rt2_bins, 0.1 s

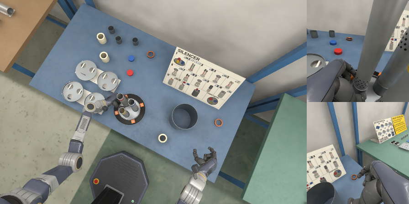R 546 -324 336, 53 37 -77, 57 -82 0, 36, tips 15 11 124, 15 82 126, 6 44 74, -10 40 66, -21 39 59. L 607 175 49, 12 -70 -70, -99 -17 0, 24, tips 14 -20 124, 14 -71 125, 6 -45 62, -10 -43 56, -22 -42 51. Base. Camera 494 -79 1260, 16 7 -98, 45 -89 1

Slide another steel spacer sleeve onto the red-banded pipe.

0 128 128 128 128 128 128 158 128 128 128 128 128 128 128 128 128 128 128 128 128 128 128 128 128 128 128 128 128 184 128 129 128 128 127 128 128 128 128 128 128 128 128 128 128 128 128 128
